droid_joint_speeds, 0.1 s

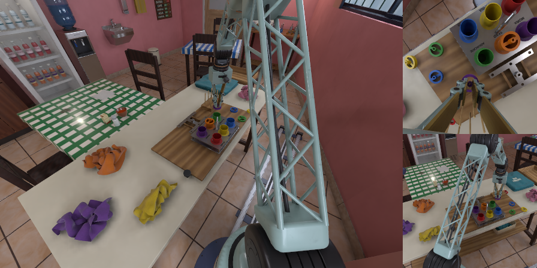R joints 18 43 90 0 46 -11, 847 -261 111, 2 -1 -100, 11 99 0, 13. Torso joints 67. Base. Head -22 44. Camera 55 179 700, 66 -27 -70, -38 -93 0

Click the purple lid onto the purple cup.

[-0.16, -0.22, 0.24, -0.04, 0.21, 0.18, 1.00, 0.000, 0.000, 0.000, 0.00, 0.00, 0.00]
